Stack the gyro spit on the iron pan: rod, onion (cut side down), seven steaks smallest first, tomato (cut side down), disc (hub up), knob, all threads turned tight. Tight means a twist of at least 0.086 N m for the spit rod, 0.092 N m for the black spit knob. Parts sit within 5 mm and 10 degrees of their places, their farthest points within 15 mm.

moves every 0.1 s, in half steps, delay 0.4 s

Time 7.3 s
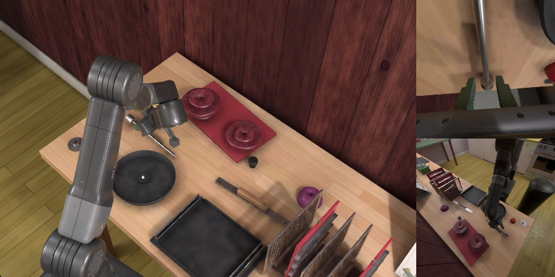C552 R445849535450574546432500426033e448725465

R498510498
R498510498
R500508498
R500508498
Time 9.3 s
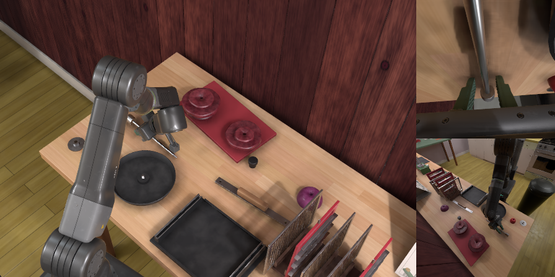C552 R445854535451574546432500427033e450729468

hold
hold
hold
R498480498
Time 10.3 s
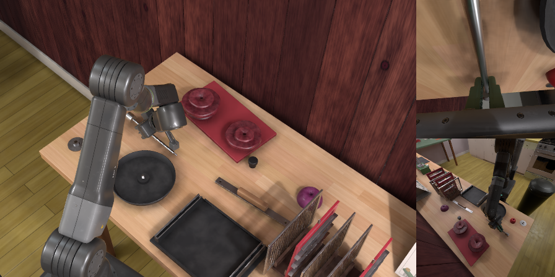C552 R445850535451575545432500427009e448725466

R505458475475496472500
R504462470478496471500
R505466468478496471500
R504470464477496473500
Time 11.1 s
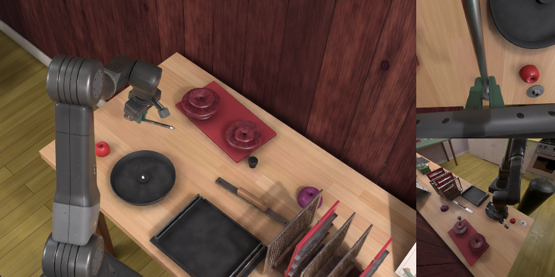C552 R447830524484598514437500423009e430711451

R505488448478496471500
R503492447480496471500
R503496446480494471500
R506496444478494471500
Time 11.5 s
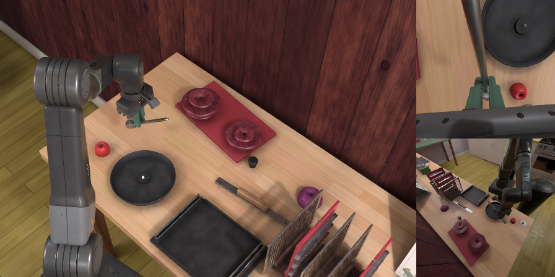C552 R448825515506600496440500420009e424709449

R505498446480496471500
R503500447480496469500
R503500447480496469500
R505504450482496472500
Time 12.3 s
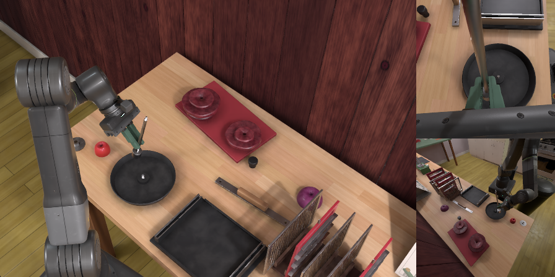C552 R450824493550581468446500416009e414709449

R502516488495500495500
hold
R500502498
hold
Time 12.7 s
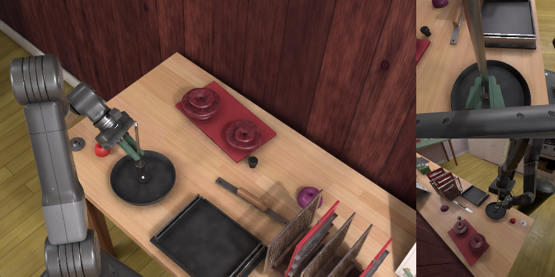C552 R451827485564566461448500415009e409713455

hold
hold
R500502498
R500508498
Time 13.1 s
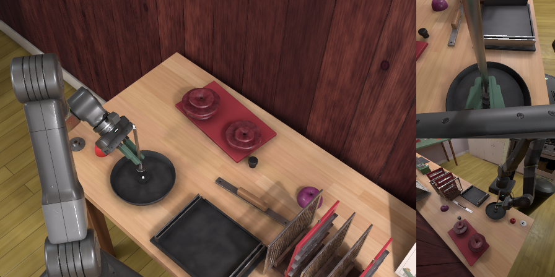C552 R451829484566564460448500415009e409715458

R502510498
R502510498
R503508497
R503508497
R502508498
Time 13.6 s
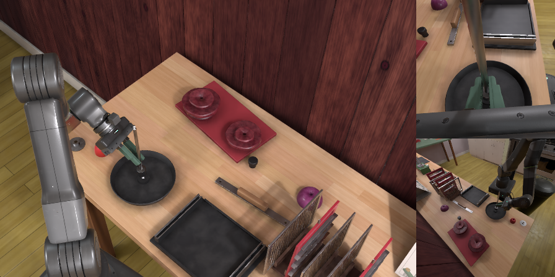C552 R451831484566564460448500415009e409716458

R500510498
R500510498
R500508498
R500506498
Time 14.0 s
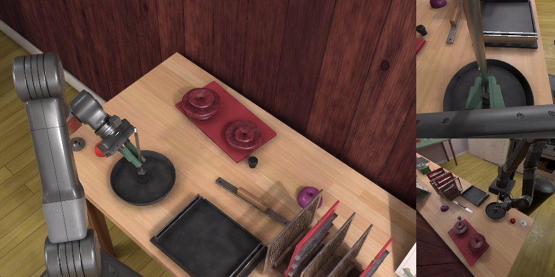C552 R452833484566564460448500415009e409717460

R500498498
hold
hold
hold
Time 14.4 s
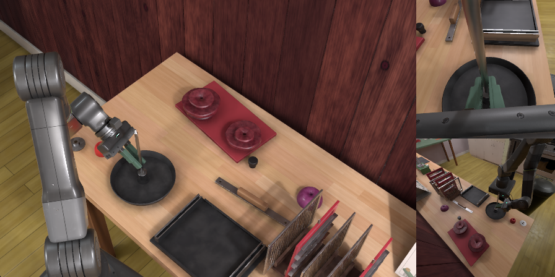C552 R452835484566564460448500415009e408718462

hold
hold
R500498498500500500521
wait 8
R501484496
R501462496
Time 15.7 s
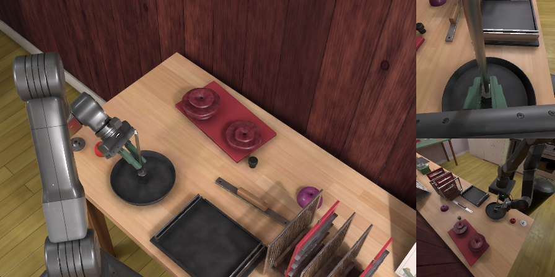C552 R452835484566564460448500415024e408718462

R501432496502500500500
R500410498
R500412498505496507500
R502426498509492516500
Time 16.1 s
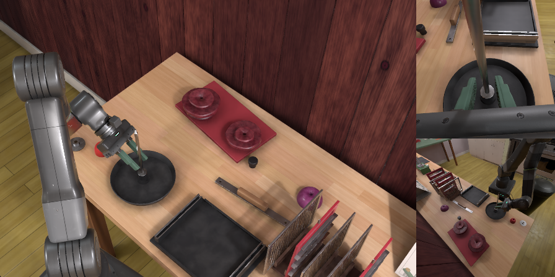C552 R452832484566564460448500415030e408718461

R504448499513488523500
R502472498515488528500
R500484498514486530500
R500488500516486532500
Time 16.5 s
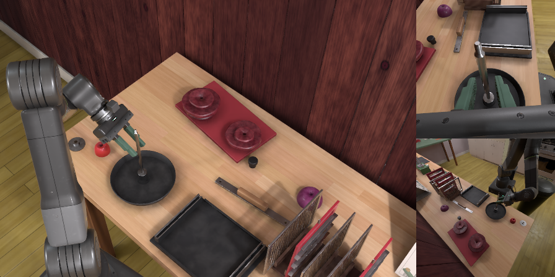C552 R451815484564568463450500413030e411708447

R500490500515486534500
R500490500513486534500
R498490500512486531500
R498490500511486533500
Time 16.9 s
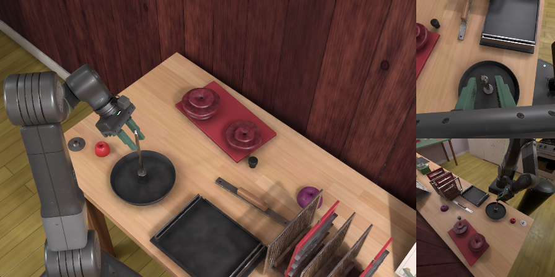C552 R452808484550583477459500409030e416701430

R498490498509486533500
R498488498509488533500
R498490500506488528500
R498492500506490522500
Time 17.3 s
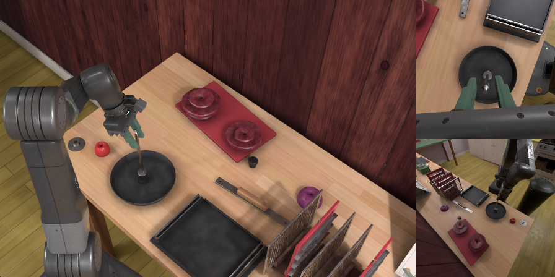C552 R451806484529595491469500405030e420697418

R498494498503494515500
R498494498502494511492
R500498500501468506500
R500500498500436502500
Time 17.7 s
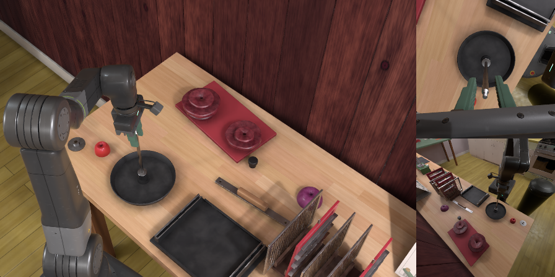C552 R451804484507600498478500402030e422696412

R498500498500420500500
R500498500500416500500
R500498500500414500500
R500500498500414500500
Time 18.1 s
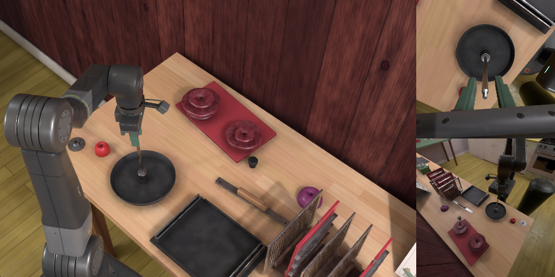C552 R451804484500600500497500400030e423696411

R500500498500414500500
R500500498500418500500
R500500498500446500500
R500500500500478500500
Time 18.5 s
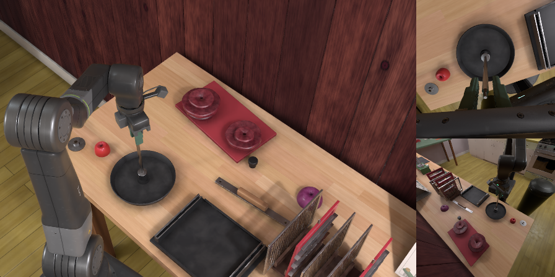C552 R451803484500600500558500418022e423696411

hold
hold
R500498498500502500478
hold
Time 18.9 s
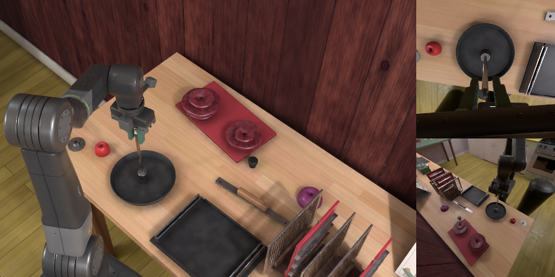C552 R451804484500600500589500455022e423696411

hold
hold
hold
R500500498
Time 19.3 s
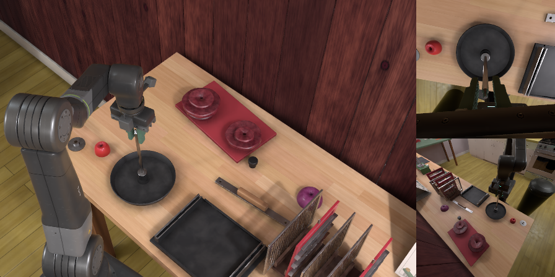C552 R451803484500600500590500456022e423696411

R500500498502502500500
R500500498500536500500
R500500498500580500500
R500500498500600500500
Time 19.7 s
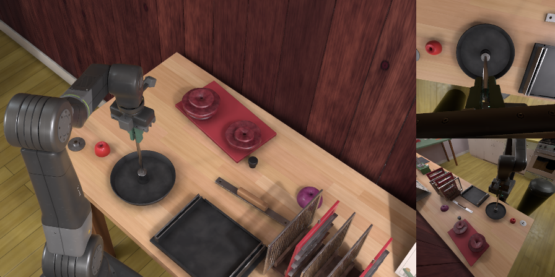C552 R451803484500600500590500455009e423696411

R500500498500604500500
R500500498500606500500
R500500498500608500500
R500500498500606500500
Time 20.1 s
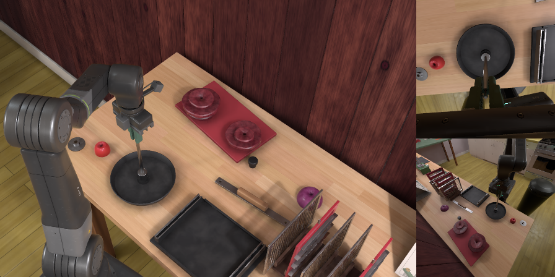C552 R451803484500600500565500424009e423696411

R500500498500606500500
R501500496500606500500
R501500496500606500500
R501500496500606500500
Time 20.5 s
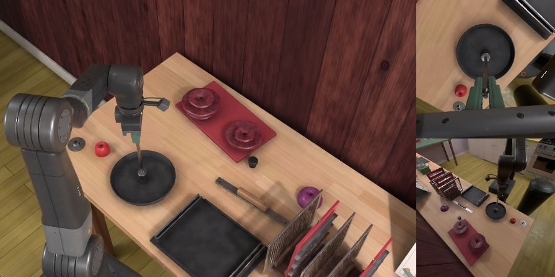C552 R451804484500600500490500401009e423696411

R501500496500606500500
R501500496500606500500
R501500496500608500500
R501500496500608500500
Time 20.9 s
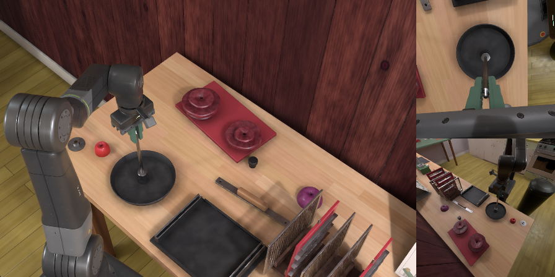C552 R451804485500600500421500439009e423696411

R499500496500606500500
R499500496500606500500
R499500496500606500500
R499500496500606500500
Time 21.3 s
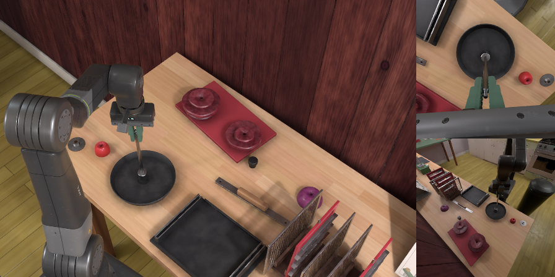C552 R451804485500600500401500516009e423696411

R499500496500606500500
R499500496500606500500
R498500498500606500500
R498500498500606500500
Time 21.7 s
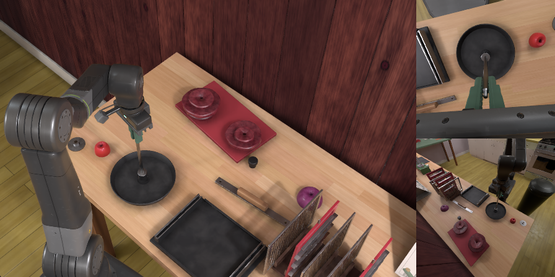C552 R451804485500600500444500583009e423696411

R498500498500606500500
R498500498500606500500
R498500498500606500500
R498500498500608500500
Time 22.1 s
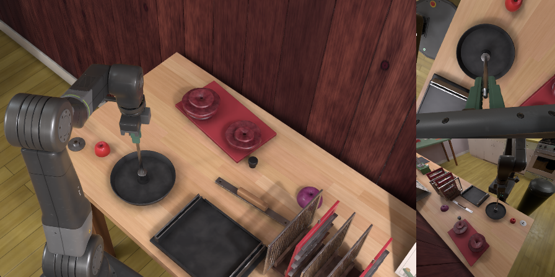C552 R451804484500600500521500598009e423696411

R500500498500604500510
R500500498500570500500
hold
R500500498500504500500
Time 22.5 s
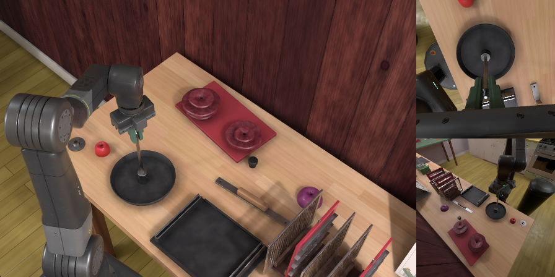C552 R451804484500600500586500552009e423696411

R500500500500498500500
R500500500500464500500
R500500500500420500500
R500500498500398500500
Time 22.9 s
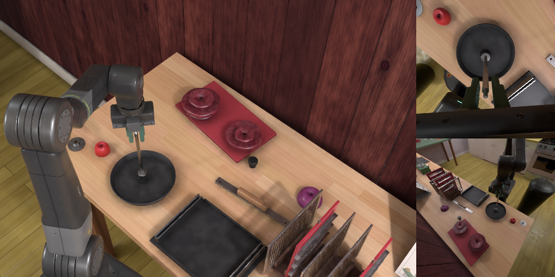C552 R451804484500600500599500513019e423696411

R500498498500394500500
R500498498500394500500
R500500500500394500500
R498500500500394500500
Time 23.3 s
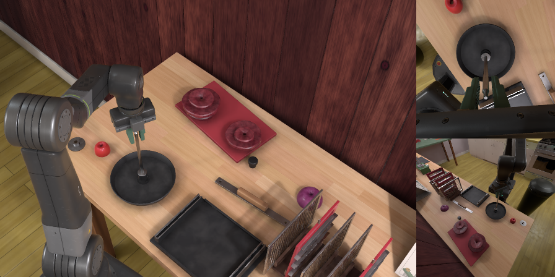C552 R451804484500600500587500550019e423696411

R498500498500394500500
R500498498500394500500
R502498500500394500500
R500500500500394500500
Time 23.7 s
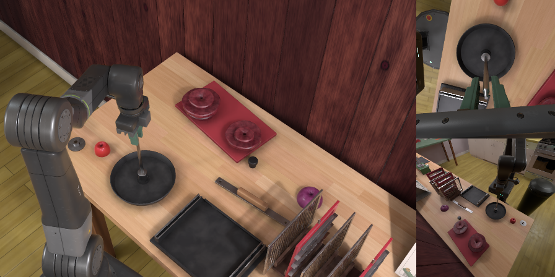C552 R451804484500600500523500597019e423696411

R500500498500392500500
R500500498500392500500
R500498498500394500500
R500498498500394500500
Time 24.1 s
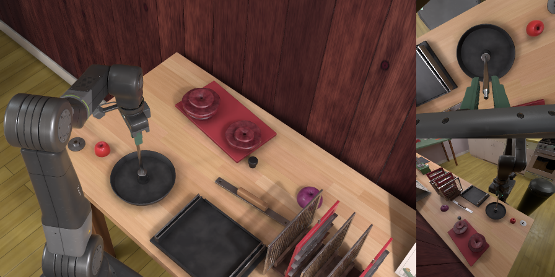C552 R451804484500600500445500584019e423696411

R500500500500394500500
R500500500500394500500
R500500500500394500500
R500500498500394498500
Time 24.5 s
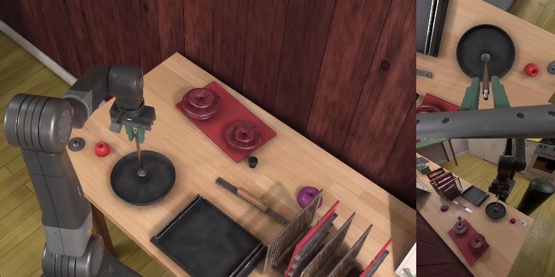C552 R451804484500600500401500517019e423696411

R500500498500394498500
R498498498500394500500
R500498500500394500500
R500500500500394500500
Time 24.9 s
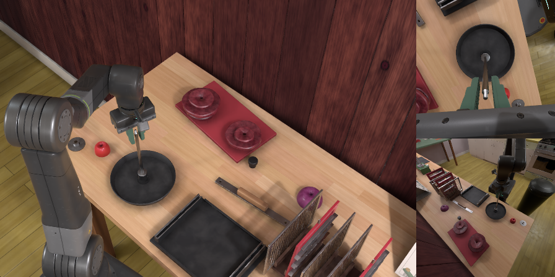C552 R451804484500600500420500440019e423696411

R500500498500394500500
R500498498500394500500
R500498498500394498500
R500500500500392498500
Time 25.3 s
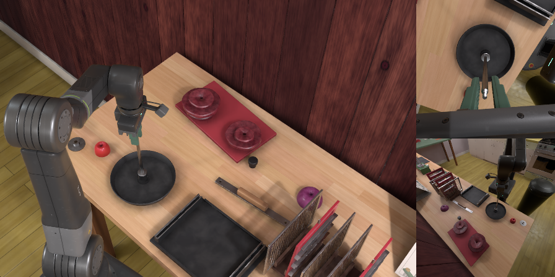C552 R451804484500600500488500401019e423696411

R500500500500396500500
R500500498500430500500
R500500498500474500500
hold
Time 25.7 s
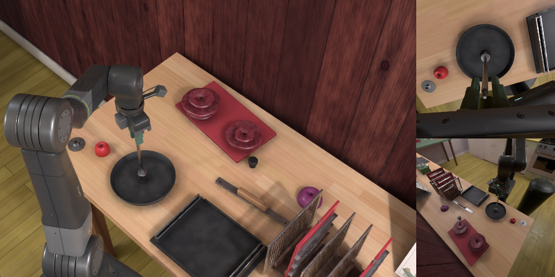C552 R451804484501600500564500423019e423696411

R500498500500500500500
hold
R500500498500500500481
hold
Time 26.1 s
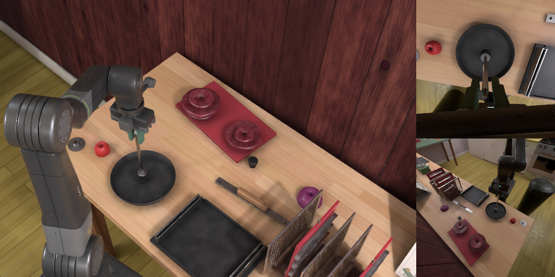C552 R451804484500600500590500456019e423696411

hold
hold
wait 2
R500498498500504500500
R500498498500536500500
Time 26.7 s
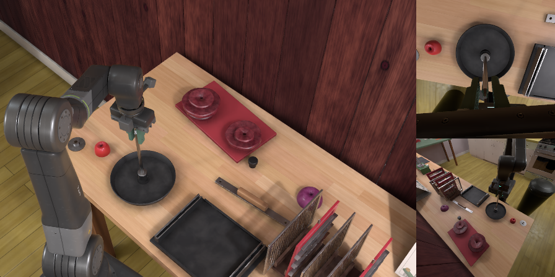C552 R451804484500600500590500456013e423696411

R500498498500578500500
R500500498500602500500
R500500498500606500500
R500500498500606500500
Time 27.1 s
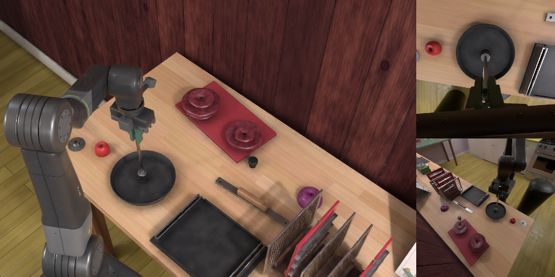C552 R451804484500600500588500452009e423696411

R500500498500606500500
R500500498500606500500
R500500498500606500500
R501500496500606500500
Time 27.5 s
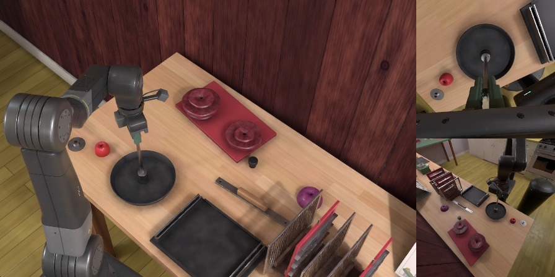C552 R451804484500600500531500405009e423696411

R501500496500606500500
R501500496500608500500
R501500496500608500500
R501500496502606500500
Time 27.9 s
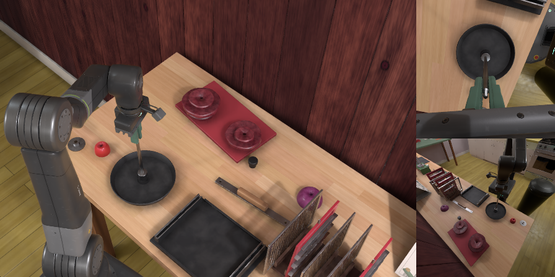C552 R451804485500600500452500412009e423696411

R501500496502606500500
R501500496500606500500
R499500496500606500500
R499500496500606500500
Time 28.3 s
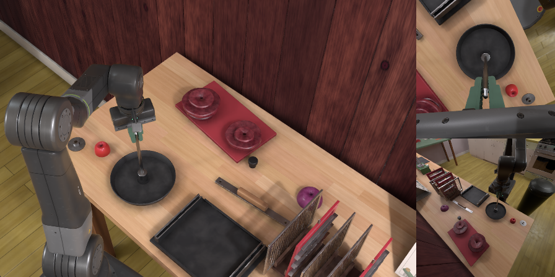C552 R451804485500600500403500475009e423696411

R499500496500606500500
R499500496500606500500
R499500496500606500500
R499500496500608500500
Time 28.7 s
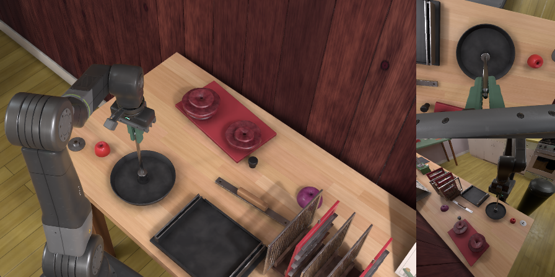C552 R451804485500600500415500553009e423696412

R499500496500608500500
R498500498500606500500
R498500498500606500500
R498500498500606500500
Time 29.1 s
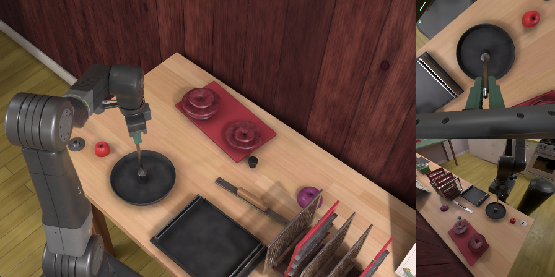C552 R451804484500600500481500598009e423696411

R498500498500606500500
R498500498500606500500
R498500498500604500510
R498500498500570500500
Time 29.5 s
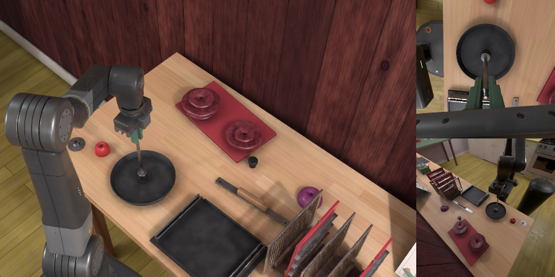C552 R451804484500600500558500581009e423696411

R500500498500528500500
hold
R500500500500496500500
R500498500500462500500
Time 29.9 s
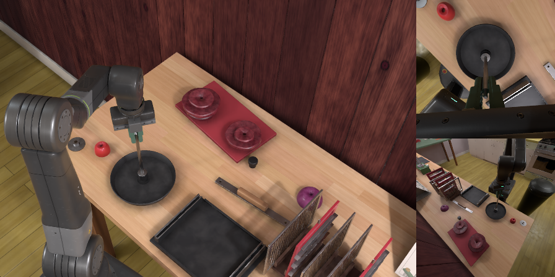C552 R451804484500600500598500518009e423696411

R500498500500420500500
R500498498500398500500
R500500498500394500500
R500500498500394500500
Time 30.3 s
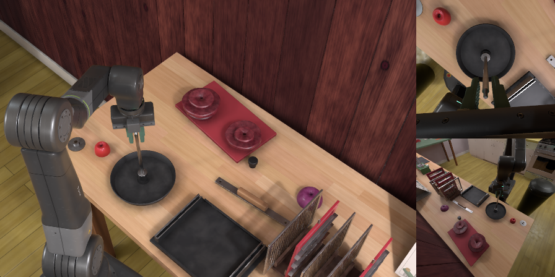C552 R451804484500600500599500517019e423696411

R500500500500394500500
R500500500500394500500
R500500500500394500500
R500498498500394500500
